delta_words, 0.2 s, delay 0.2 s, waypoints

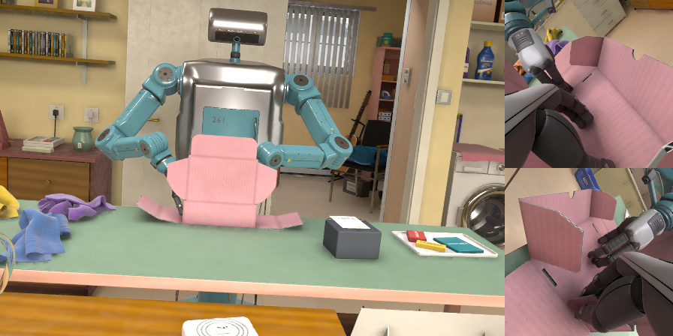R -172 435 1552, 2 96 -28, 100 0 7, 0, tips 15 39 124, 21 51 125, 7 51 125. L -31 443 1584, 0 100 -1, 99 0 11, 58, tips 16 -10 124, 20 -83 125, 4 -84 125. Base. Camera 460, 1 18 98, 100 -8 0

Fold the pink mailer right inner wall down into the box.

R left 2 down 4 away 3 tipaway 0 open 1t506530486i498482490m498488494 L right 2 up 67 away 4 tipaway 4 ccw 4 tipleft 1 close 12t499496500i501504501m500504501 B500500500
